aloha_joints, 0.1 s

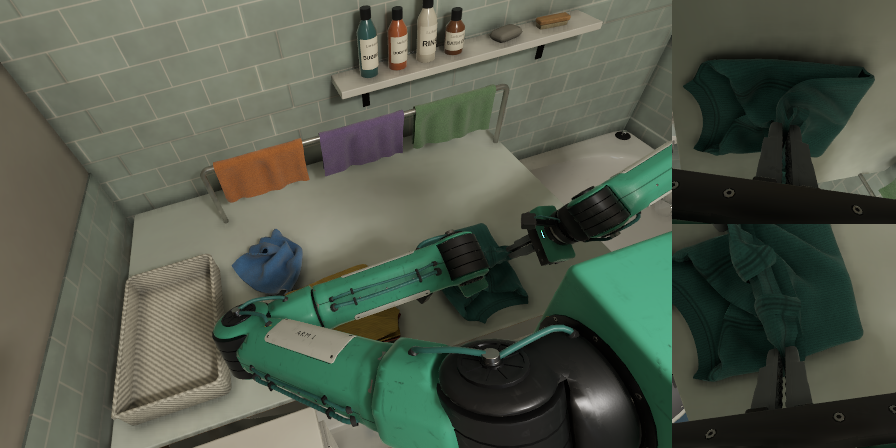R joints 76 40 -105 137 -143 70 21, 418 -64 95, 39 31 -87, 92 -13 37, 4. L joints 57 42 -84 139 38 -79 8, 408 71 101, 37 -32 -87, 93 13 35, 5. Torso joints 695. Base. Camera 4 381 820, 66 -10 -74, -29 -95 -13
[0.991, 0.739, -1.462, 2.421, 0.658, -1.385, 0.135, 0.04, 1.330, 0.696, -1.824, 2.391, -2.490, 1.214, 0.369, 0.04, 0.695, 0.000, 0.000, 0.000]

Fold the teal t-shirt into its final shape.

[0.932, 0.734, -1.536, 2.448, 0.509, -1.393, 0.189, 0.02, 1.250, 0.676, -1.871, 2.415, -2.642, 1.267, 0.433, 0.02, 0.695, 0.000, 0.000, 0.000]
